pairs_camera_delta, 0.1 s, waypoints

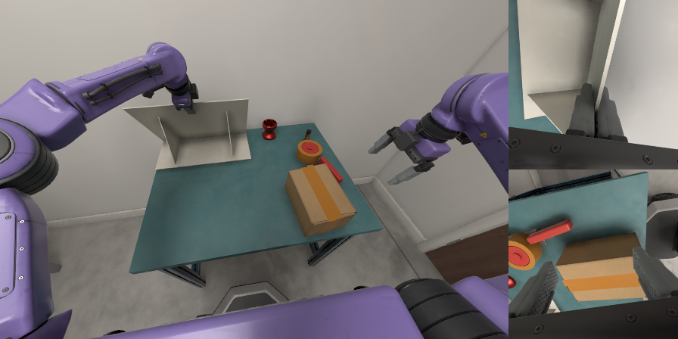R 364 -13 473, -18 54 82, 14 84 -53, 94. L -230 -219 616, -8 19 98, -14 -98 18, 7. Base. Head -8 50. Camera 571, 0 -64 -77

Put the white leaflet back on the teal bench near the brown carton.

R: position x=+1 y=-1 z=-1 rotation rx=-0.1 ry=-0.1 rz=+0.0 | L: position x=-10 y=-3 z=-50 rotation rx=+0.0 ry=+0.0 rz=+0.1 grip=-7 | base forward=+0 left=+0 turn_left=+0.0 | head pan=+0.3 tilt=-0.3
